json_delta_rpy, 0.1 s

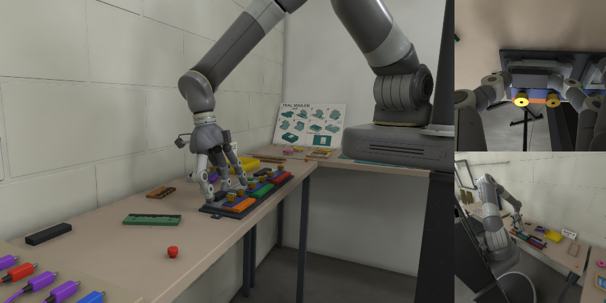R 395 384 850, -19 -5 -98, 21 -98 1, 51, tips 0 -38 176, 30 100 173, 0 35 178, -30 101 174. Base. Camera -129 963 1085, 64 -75 -17, -76 -65 1

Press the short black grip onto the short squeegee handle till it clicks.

{"arm": {"grip": 0.35, "thumb": {"thumb_x": 0.0, "thumb_y": -1.3, "thumb_z": 0.1}, "middle": {"middle_x": 0.0, "middle_y": 2.1, "middle_z": -0.1}}}
